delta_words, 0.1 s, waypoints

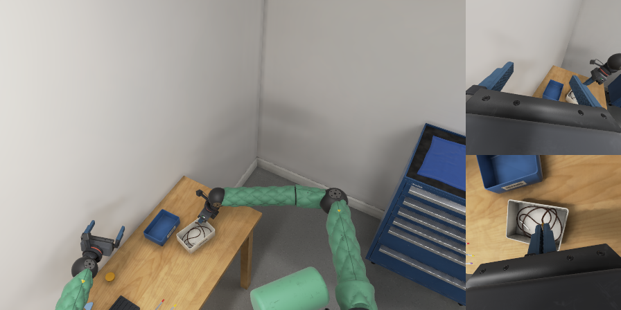R -169 1618 1074, -42 91 4, 43 16 89, 3. L -506 1339 859, 13 21 97, 98 12 -15, 110. Camera 1727, -1 73 68, 100 1 0

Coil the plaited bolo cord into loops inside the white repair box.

R left 16 down 16 near 20 tipright 2 close 3 L right 1 tipaway 0
